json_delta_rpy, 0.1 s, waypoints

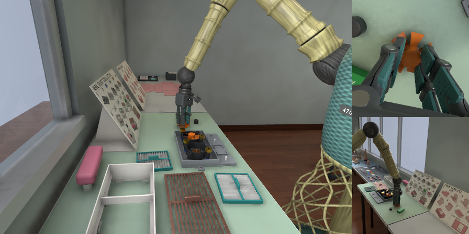R 638 -437 34, 1 0 -100, 79 62 0, 26. Base. Camera 797 507 426, -12 -92 -36, -99 11 4

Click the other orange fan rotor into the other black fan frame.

{"arm": {"position": {"x": -1.0, "y": 22.6, "z": 51.9}, "rotation": {"roll": -0.1, "pitch": 0.4, "yaw": -0.3}, "grip": 0.14}}
